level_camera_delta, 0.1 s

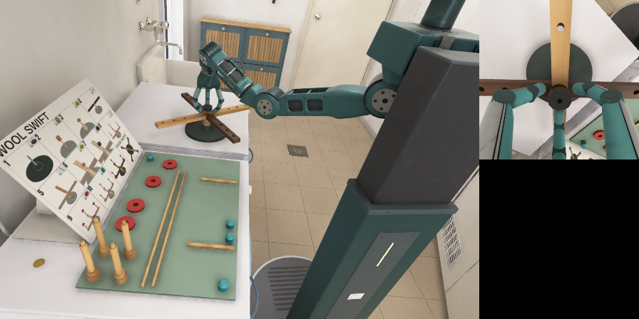R -73 508 1046, 0 100 0, 11 0 -99, 51, tips 0 -34 152, 29 17 152, -29 16 152. Base. Camera 621, 7 58 81, 99 -12 0

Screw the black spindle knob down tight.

R501500501500448500519t500491500i509504500m491504500 B500500500
